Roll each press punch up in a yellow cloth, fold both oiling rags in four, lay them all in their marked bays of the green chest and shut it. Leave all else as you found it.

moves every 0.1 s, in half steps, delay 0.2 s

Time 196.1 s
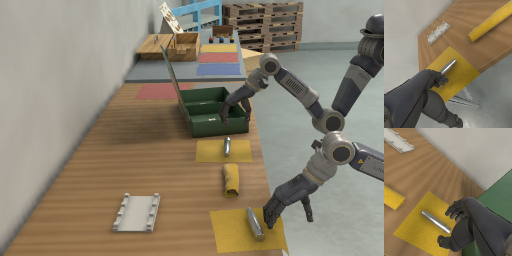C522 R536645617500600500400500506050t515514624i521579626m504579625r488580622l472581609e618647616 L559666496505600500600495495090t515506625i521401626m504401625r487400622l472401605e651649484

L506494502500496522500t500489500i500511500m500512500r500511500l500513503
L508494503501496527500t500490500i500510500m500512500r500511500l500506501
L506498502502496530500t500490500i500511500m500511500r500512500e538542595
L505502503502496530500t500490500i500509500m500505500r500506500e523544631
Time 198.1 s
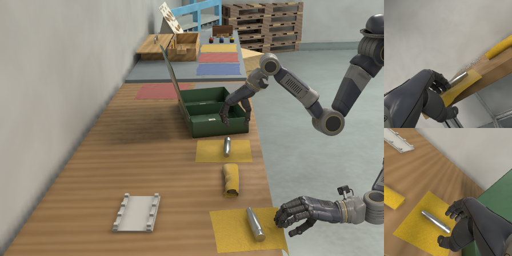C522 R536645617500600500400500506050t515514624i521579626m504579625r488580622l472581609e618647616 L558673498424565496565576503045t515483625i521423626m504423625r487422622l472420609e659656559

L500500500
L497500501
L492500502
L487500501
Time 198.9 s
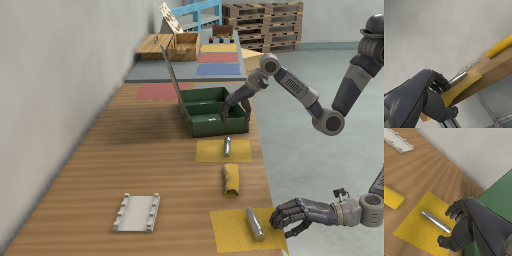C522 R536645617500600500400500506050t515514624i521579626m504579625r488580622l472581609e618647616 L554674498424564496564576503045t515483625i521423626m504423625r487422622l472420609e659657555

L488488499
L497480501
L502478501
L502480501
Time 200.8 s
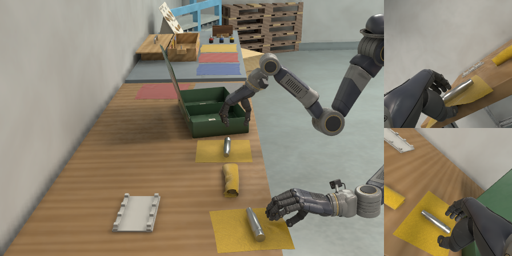C522 R536645617500600500400500506050t515514624i521579626m504579625r488580622l472581609e618647616 L552667497424564496564576503037t516479625i521428626m504427625r488427622l472424609e660658554

L512506501t500494500i500507500m500505500r500506500l501505500
L507504500t500494500i500507500m500505500r500506500l501505500
Lt500494500i500507500m500505500r500506500l500505500
Lt500494500i500507500m500505500r500506500l500505500
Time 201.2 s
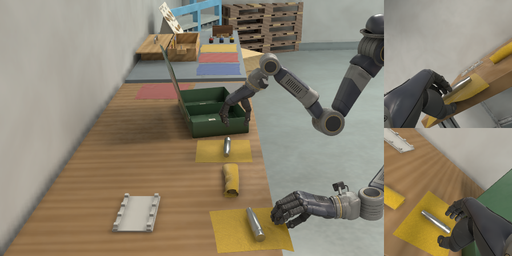C522 R536645617500600500400500506050t515514624i521579626m504579625r488580622l472581609e618647616 L554669498424564496564577503023t515473625i521436626m504433625r488434622l472430609e660657555

Lt500494500i500507500m500505500r500506500l500505500
Lt500494500i500507500m500505500r500506500l500506500
Lt500494499i500507499m500505500r500506500l500505500
Lt500494499i500508498m500505500r500506500l500506500
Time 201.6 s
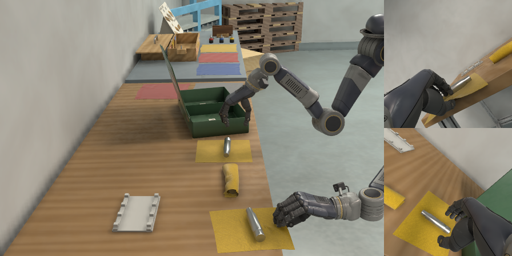C522 R536645617500600500400500506050t515514624i521579626m504579625r488580622l472581609e618647616 L554669498424564496564576503009t515465625i521445626m504439625r487442622l472437609e660657555

Lt500494500m500505500r500506499l500506500
Lm500505500r500506499l500506500
Lt500493500m500506500l500506500
Lt500493499i500502499m500506500l501506500
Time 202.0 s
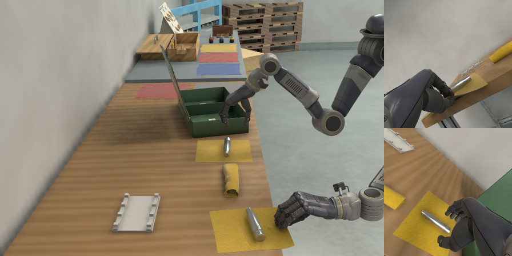C522 R536645617500600500400500506050t515514624i521579626m504579625r488580622l472581609e618647616 L554669498424564496564576503000t515461625i521449626m504446626r487450622l472444610e660657555

Lt501495498m500503499r500501500
Lt502481494i499511496m500505497
Lt503467487i498516493m500508495
Lt505458481i497521490m501510495
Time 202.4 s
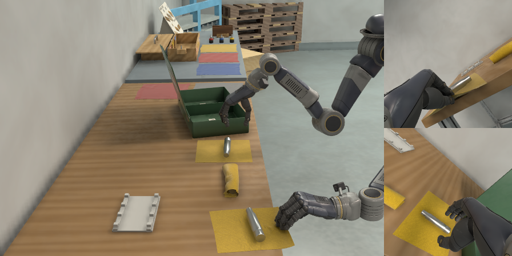C522 R536645617500600500400500506050t515514624i521579626m504579625r488580622l472581609e618647616 L554669498424564496564576503000t515461626i521451625m504450626r487453621l473451610e660657555

Lm501510495
Lt504461481
hold
hold
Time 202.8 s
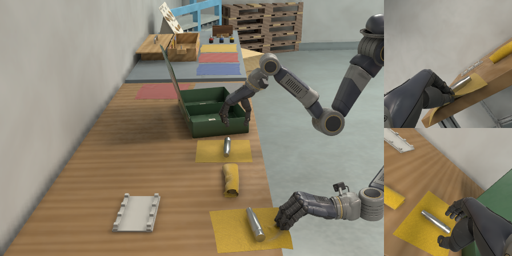C522 R536645617500600500400500506050t515514624i521579626m504579625r488580622l472581609e618647616 L554669498424564496564576503000t515457626i522449626m504451625r487453621l473451610e660657555

Lt504461480
hold
hold
hold
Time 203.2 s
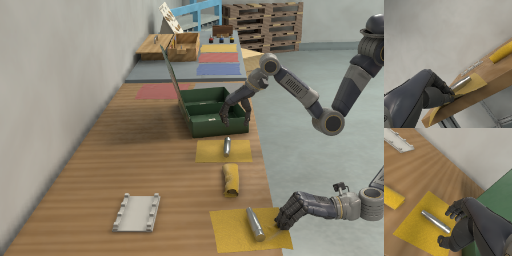C522 R536645617500600500400500506050t515514624i521579626m504579625r488580622l472581609e618647616 L554669498424564496564576503000t515457626i522449626m503453625r487453621l473451610e660657555

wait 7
L503500499
hold
hold
hold
L500494500
L497492501499500497500
L496488502502500494500
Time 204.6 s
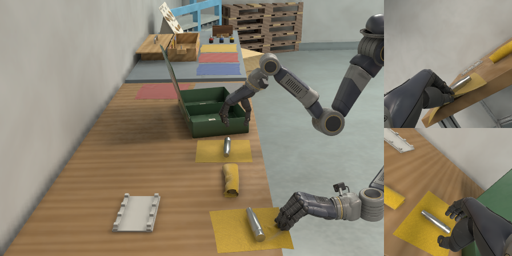C522 R536645617500600500400500506050t515514624i521579626m504579625r488580622l472581609e618647616 L554669497424564496564576503000t515457626i522449626m503453625r487453621l473451610e660657555

L493484503501500491500
L491480503501500488500
L489478505501500488500
L486476503501500488500
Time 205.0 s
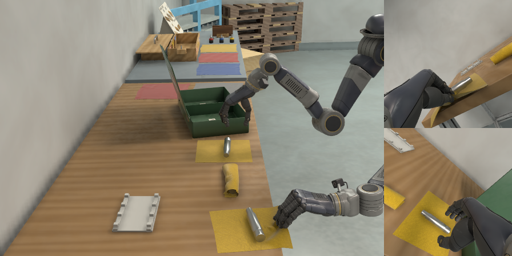C522 R536645617500600500400500506050t515514624i521579626m504579625r488580622l472581609e618647616 L553666498427569497569573503000t515457625i522449626m503453625r487453621l473451610e660658552

L484476502501500484500
L481478499502498479500
L478480500501498477500
L478482500501498477500
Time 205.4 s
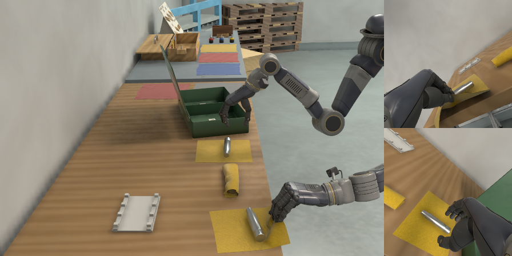C522 R536645617500600500400500506050t515514624i521579626m504579625r488580622l472581609e618647616 L549662498436577497576564504000t515457625i522449626m503453625r487453621l473451610e660661543

L477484499501498477500
L477486499502498475500t504462481
L477490499502498475500e466484374
L477492499502498475500
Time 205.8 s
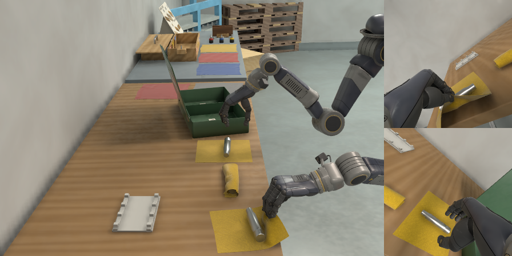C522 R536645617500600500400500506050t515514624i521579626m504579625r488580622l472581609e618647616 L544659498451587497587549505000t516456625i522448626m503454625r487453621l473451610e656662519

L478494497502498475500
L478496500502498475500
L478500500503498473500
L480502501503498473500
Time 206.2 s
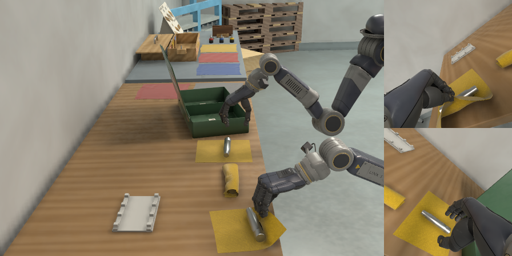C522 R536645617500600500400500506050t515514624i521579626m504579625r488580622l472581609e618647616 L540658497469595498595531507000t516455625i523447626m503454624r487453621l473451610e646656498

L481502499502498475500
L484504499499500476500
L486504500501500477500t504464481
L487504501502500479500
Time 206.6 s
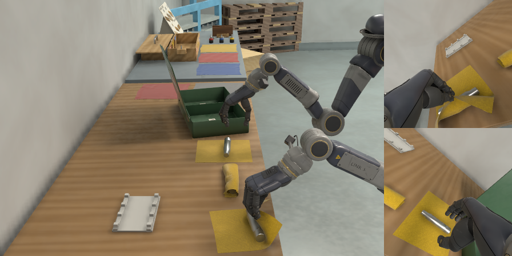C522 R536645617500600500400500506050t515514624i521579626m504579625r488580622l472581609e618647616 L536659497488599499599512509000t516455625i523447626m503454624r487453621l473451610e634648488

L490504501501500481500
L492504502500500486500
L494502501501500488500
L496500502501500491500
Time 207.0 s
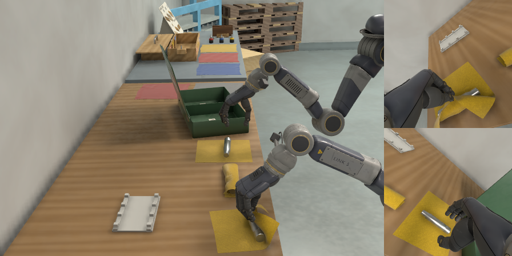C522 R536645617500600500400500506050t515514624i521579626m504579625r488580622l472581609e618647616 L533661497504600500600496509000t516455625i523447626m503454624r487453621l473451610e625642485

L497500501501500496500
L499500502499500497500
L502498501
hold
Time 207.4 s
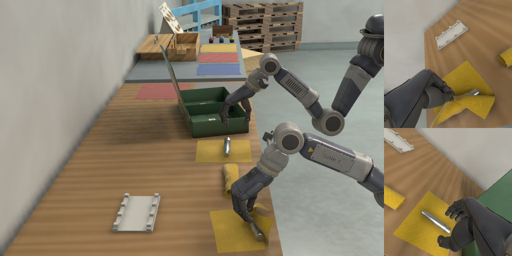C522 R536645617500600500400500506050t515514624i521579626m504579625r488580622l472581609e618647616 L532661497510600501599490508000t516455625i523447626m503454624r487453621l473451610e623640484

hold
hold
hold
L499498502499500497500
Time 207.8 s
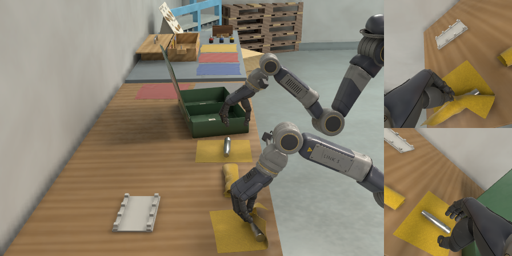C522 R536645617500600500400500506050t515514624i521579626m504579625r488580622l472581609e618647616 L532661497510599501599490509000t516455625i523447627m503454624r487453621l473451610e622640484

L496500502500500493500
L492500502501500488500
L490502501501500484500
L488500499502500482500
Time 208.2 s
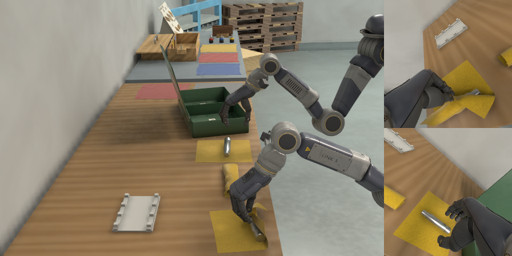C522 R536645617500600500400500506050t515514624i521579626m504579625r488580622l472581609e618647616 L531662497516599501598484508000t516454625i523447627m503454624r487453621l473451610e619638484

L486500500502500479500
L486500500502500479500
L487500501502500482500e462462503
L492500502502500487500
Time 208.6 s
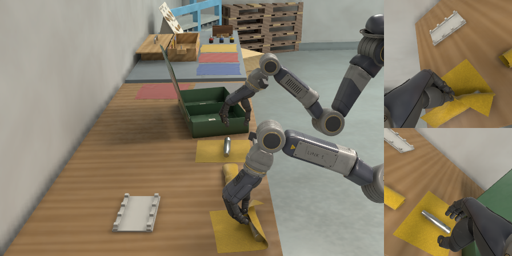C522 R536645617500600500400500506050t515514624i521579626m504579625r488580622l472581609e618647616 L529662496529596502595471508000t516454625i523447627m503454624r487453621l473451610e610631484

L494500501501500488500
L496500502498500492500
L497498501499500494500
L500498500
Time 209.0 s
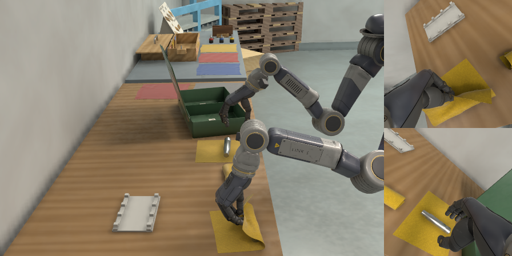C522 R536645617500600500400500506050t515514624i521579626m504579625r488580622l472581609e618647616 L527663496539592504592461508000t516454625i523447627m503454624r487453621l473451610e605625485

hold
hold
hold
hold
